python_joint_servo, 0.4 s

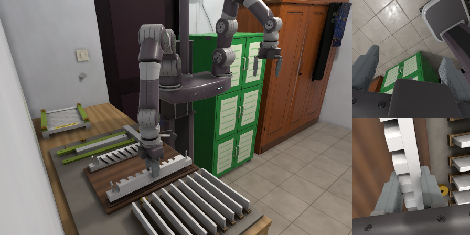R joints 45 44 26 91 -1 20 46, 339 -465 80, -1 0 -100, 100 0 -1, 30. L joints 5 3 -3 132 0 49 -50, 328 209 354, 0 0 -100, -71 -70 0, 94. Torso joints 848. Base. Camera 948 -782 592, -75 53 -39, 58 81 -2
right.servo_j([0.780, 0.760, 0.461, 1.584, -0.009, 0.344, 0.796])
right.gripper.move(0.030)
left.servo_j([0.084, 0.046, -0.057, 2.298, 0.005, 0.854, -0.877])
left.gripper.move(0.094)
torso.move(0.848)
base.move(0.000, 0.000, 0.000)

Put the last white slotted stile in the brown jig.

right.servo_j([0.781, 0.808, 0.472, 1.554, -0.008, 0.312, 0.794])
right.gripper.move(0.000)
left.servo_j([0.082, 0.047, -0.057, 2.298, 0.004, 0.854, -0.875])
